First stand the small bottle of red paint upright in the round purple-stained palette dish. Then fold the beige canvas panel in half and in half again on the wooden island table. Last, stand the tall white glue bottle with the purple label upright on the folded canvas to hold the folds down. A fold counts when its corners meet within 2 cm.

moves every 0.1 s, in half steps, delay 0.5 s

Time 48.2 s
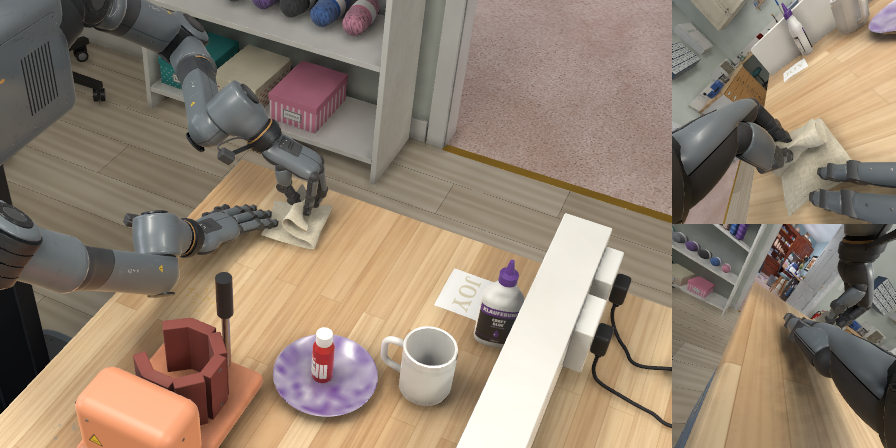C541 R464788554516596522568473568029t557603574i533643597m506653601r478645596e403700463 L502769569514599497403514521000t515463623i524447625m506448625r487452621e436740657

Rr500497504
hold
Rm500501500r500496504
Rm500500501
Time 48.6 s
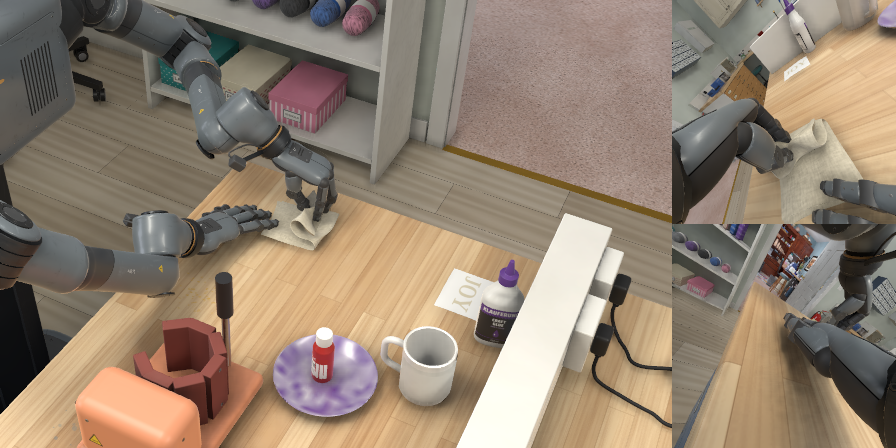C541 R464788554516596522568473568028t557603574i533643597m506652601r478645596e403700463 L504773568514599497403514520000t515463623i524448625m506448625r487452621e436742656

R498486494497500499500
R489470485494500496500
R470468465494500496500e485440480
R455476445r500501499
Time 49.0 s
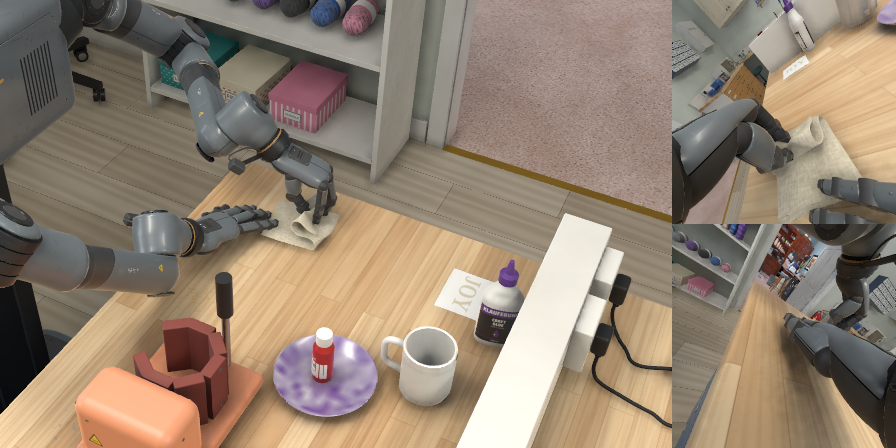C541 R463788554516596522568473568028t557603574i533643597m506653601r478645596e403699463 L504773568514599497403515520000t515463623i524448625m506448625r487452621e436742656

R480482432500504500500r500502498
R521486431500510500500
R560488440500514500500
R583490454500514500500 L501506502
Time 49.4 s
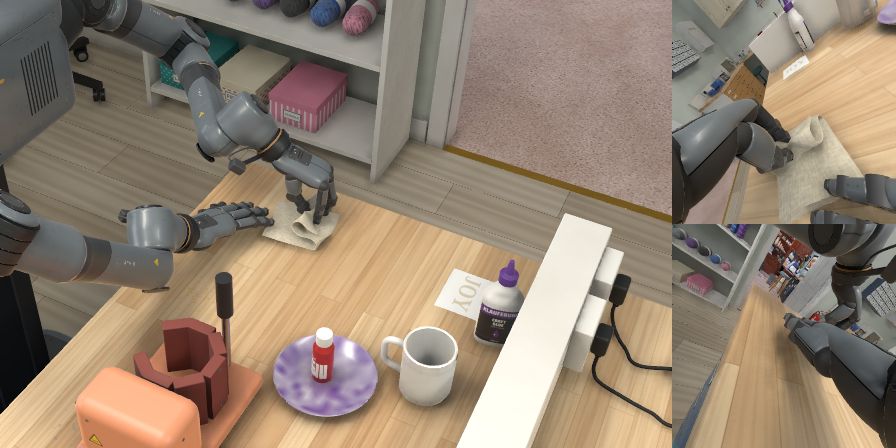C541 R460784550518597519568474569028t557603574i533643597m506653602r478642599e402691462 L504773568514599497403515520000t515463623i524448625m506448625r487452621e436742656

R595494467500512500500
R599496472500510500500
R600498480500506500500
R596502492
